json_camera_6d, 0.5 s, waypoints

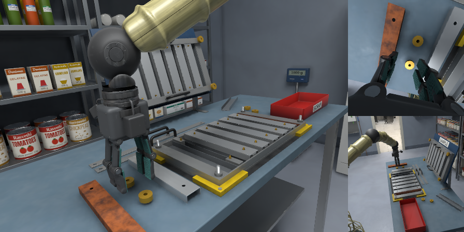R -84 116 436, 7 95 29, 76 -24 60, 50. Base. Camera 295, -8 -95 -29
{"arm": {"position": [-0.084, 0.116, 0.436], "rotation": [-0.647, -0.179, 0.741, 0.760, -0.241, 0.604], "gripper": 0.050}, "base": [0.000, 0.000, 0.000]}

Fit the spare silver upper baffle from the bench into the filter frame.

{"arm": {"position": [-0.016, 0.080, 0.483], "rotation": [-0.647, -0.173, 0.743, 0.759, -0.243, 0.604], "gripper": 0.051}, "base": [0.000, 0.000, 0.001]}
